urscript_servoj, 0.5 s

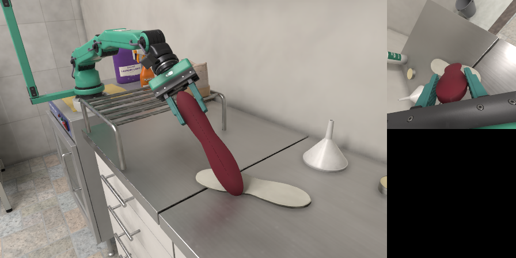R joints -1 69 19 46 -139, 823 14 185, 71 1 -70, -45 -76 -47, 49. Camera 1320 -330 426, -75 52 -42, 59 81 -5
servoj([-0.0168, 1.2085, 0.3403, 0.7996, -2.4188])
rq_move(142)

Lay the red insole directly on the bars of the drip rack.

servoj([-0.0304, 1.1688, 0.3627, 0.8933, -2.3529])
rq_move(160)
